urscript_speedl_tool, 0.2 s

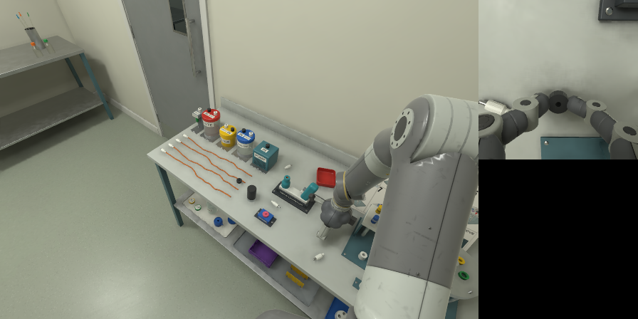R 332 833 436, 0 100 0, 66 0 75, 19, tips 0 -22 175, 30 124 158, 0 20 177, -30 126 156. Base. Camera 878, 0 72 70, 100 0 0

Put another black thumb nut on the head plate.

speedl(in_tool([-0.084, 0.002, -0.185, 0.01, -0.01, -1.38]), a=5)
rq_move(248)
set_thumb([0.000, 0.000, 0.000])
set_index([0.000, 0.000, 0.000])
set_middle([0.000, 0.000, 0.000])
set_ring([0.000, 0.000, 0.000])
set_base([0.000, 0.000, 0.00])
